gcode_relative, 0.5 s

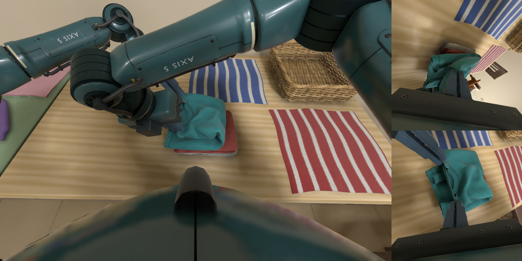R 376 46 99, 33 -40 -86, -15 -92 37, 2. L 485 46 102, -32 -63 -71, 24 -77 59, 4. Base. Head 0 52. Camera 104 0 428, 62 0 -79, 0 -100 0

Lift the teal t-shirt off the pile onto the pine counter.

T1 G91 G1 X-6.8 Y0.2 Z0.6 A-0.6 B0.7 C-0.5 S5.6
T2 G91 G1 X0.2 Y-0.5 Z0.1 A0.0 B-0.3 C0.2 S0.0
